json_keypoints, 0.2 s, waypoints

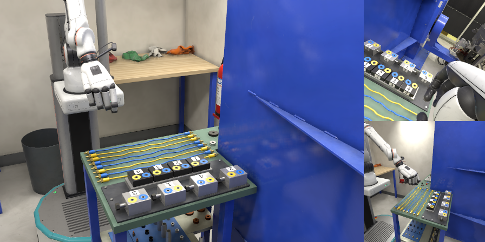R 564 19 249, 0 16 -99, 100 0 0, 14, tips 24 41 155, 25 91 157, 9 62 106, -14 57 94, -30 56 85. Base. Camera 1834 -302 787, -82 40 -41, 43 90 2
{"arm": {"points": [564.2, 0.4, 367.4, 546.8, 19.2, 249.0, 580.6, 19.3, 248.8], "thumb": [23.9, 41.0, 155.0], "index": [24.6, 90.7, 156.8], "middle": [9.0, 61.6, 105.6], "ring": [-14.3, 57.2, 94.0], "little": [-30.1, 55.5, 84.7]}, "base": [0.0, 0.0, 0.000]}

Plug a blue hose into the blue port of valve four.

{"arm": {"points": [562.3, 50.6, 349.5, 547.4, 73.6, 231.6, 580.1, 73.6, 232.0], "thumb": [24.2, 41.6, 154.8], "index": [24.5, 90.2, 156.7], "middle": [8.7, 61.3, 106.3], "ring": [-14.4, 57.3, 94.0], "little": [-29.8, 55.0, 85.0]}, "base": [0.1, -0.2, 0.000]}
